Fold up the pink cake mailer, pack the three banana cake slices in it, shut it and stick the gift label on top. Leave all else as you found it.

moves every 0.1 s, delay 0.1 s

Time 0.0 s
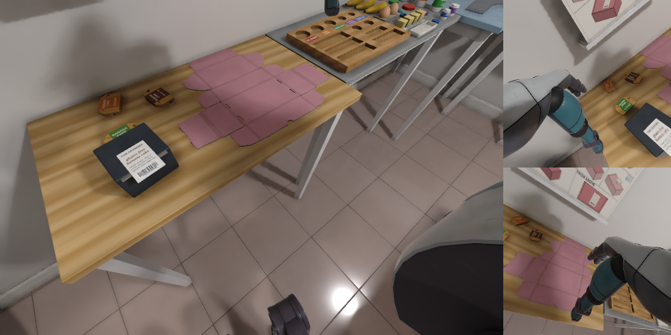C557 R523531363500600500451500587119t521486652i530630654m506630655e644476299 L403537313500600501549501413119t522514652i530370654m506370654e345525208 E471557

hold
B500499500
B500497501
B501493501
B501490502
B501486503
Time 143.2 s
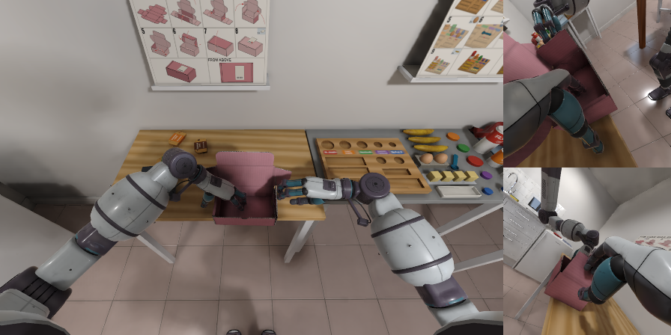C552 R529652336434573516426433502045t521525653i530590654m505591655e620639226 L473672341496600501400496501119t521514652i530371654m506370655e379631260 E500552

R475507501499501492500m501500500 Lm500501501
R479511501499501490500i500503501
R487510501499501489500
R494506500498501489500i500503501
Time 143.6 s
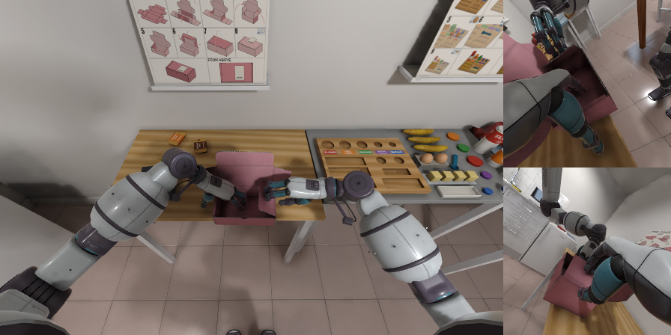C552 R520654336442580516419441504044t521525653i530589654m506591655e620639231 L472672341496600501400496501119t521514652i530371654m506370655e378631259 E500552

R497503501498502489500
R498503501499502489500
R503502501
R508500501500500497500i500501499
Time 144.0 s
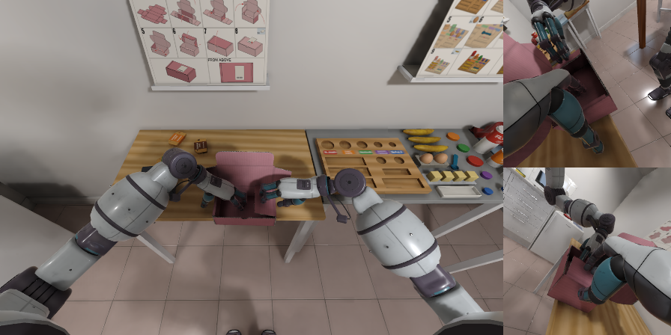C552 R518656336456588515411454507046t521525653i530592655m506591655e623636235 L472672341496600501400496501119t521514652i530371654m506370654e378631260 E500552

R507501500
Ri501498499
hold
Ri500497500
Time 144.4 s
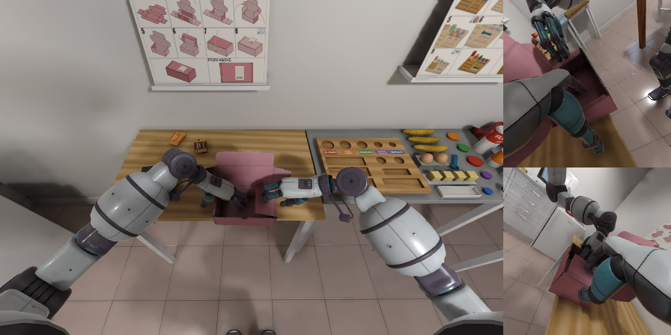C552 R521656336458589515410456507047t521525653i530593654m506591655e625635236 L472672341496600501400496501119t521514652i530371654m506370654e378631259 E500552

R500503501t500502500i500499500m500498500
R498510501500500502500t500506500i500496500m500495500
R495517501500500504500i500495500m500495500 Lm500502501
R493522501500499505500t500505500m500495500
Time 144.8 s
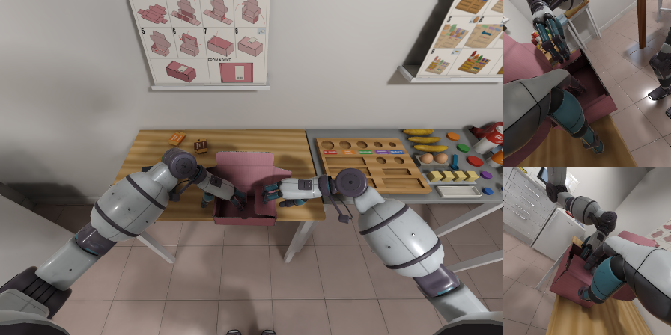C552 R520658336456589515411455507041t521528653i530591654m506588655e624635235 L472672341496600501400496501119t521514652i530371654m506370654e378631260 E500552

R493520502t500503500i500496500
R493516504498498495500i500496500m500501500
R494509506496497486500t500501500i499500500m500499500
R494507508495497481500t501507498i500498499m500497499
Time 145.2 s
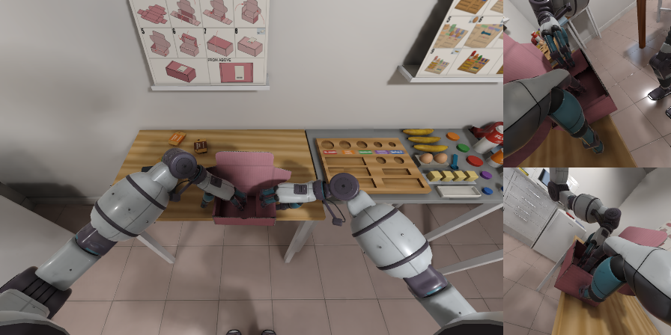C552 R517665336457589513410456505035t521530654i530586654m506586655e620638235 L472672341496600501400496501119t521514652i530371654m505370654e378631260 E500552

R494507508494497480500
R495508507494497482500i500498500
R495509507495498484500t498507499
R496510506496498485500t498507499i500498500
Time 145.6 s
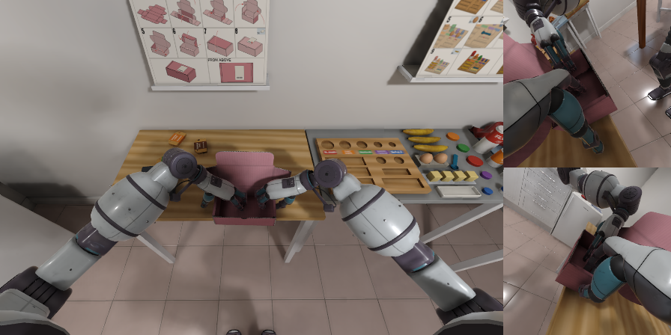C552 R517668338481598505402481503032t523532653i530585654m506584654e621634250 L472672341496600501400496501119t521514652i530371654m506370654e378631260 E500552

R496509505496498486500t498508499m500498500
R497506504497499491500t499508498i500497499 Lm501501502
R498504503t499509498m500498500
Rt499510498i500497500m500498500
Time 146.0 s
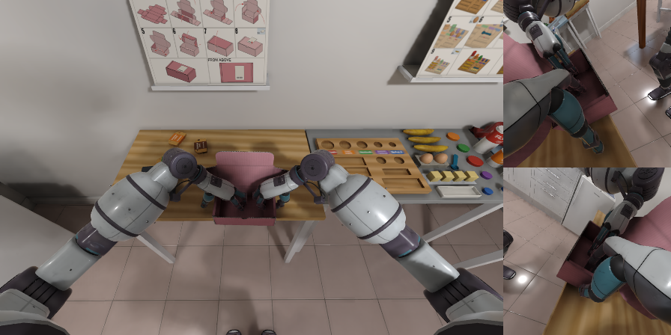C552 R517670339496600500400496502029t523533653i530583654m506582654e618633260 L472672341496600501400496501119t521514652i530371654m506370654e378631260 E500552

Rt499511498i500497500
hold
Rt498509498i500499499
Rt498506499i500501500
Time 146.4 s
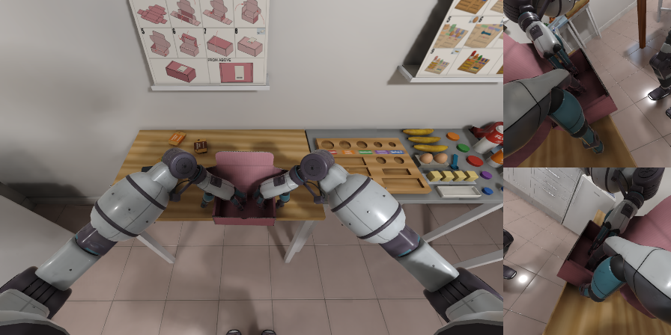C552 R517670339496600500400496502026t523535653i530581654m506581654e618633260 L472672341496600501400496501119t521514652i530371654m506370654e378631260 E500552

R498502502500500499500t498507499
R499504502500499493500t499515496i500495499m500497499
R500505501499499487500t499516496i500494498
R500506502499500484500t499516496i500492498m500495499
R500506502499500484500t499516496m500495499 Lm500500502
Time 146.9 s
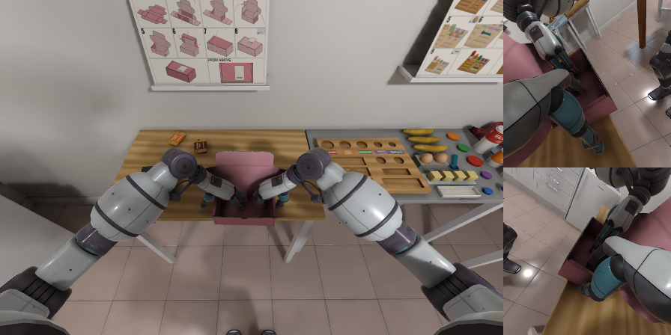C552 R518671339505600500400505502022t522537652i530580653m506580653e617632264 L472672341496600501400496501119t521514652i530371654m506370655e378631260 E500552

R502506502500500488500i500493499m500494499
Rt499518495i499493499
Rt499520494 Lm501502501
Rt500521493i500492498m500493498 Lm501503501
